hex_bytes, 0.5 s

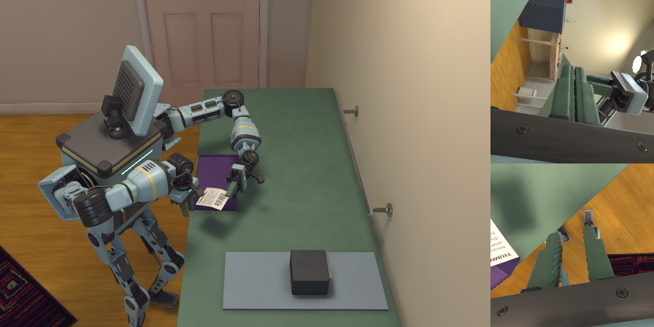R -215 1219 1204, 5 100 -3, -50 0 -87, 24. L -73 1246 1314, -37 5 -93, -9 -100 -2, 0. Base. Camera 1435, -1 64 77, 100 1 0

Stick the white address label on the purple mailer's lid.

800800800800800800C7E800800800800800800FFF512A3AB9A
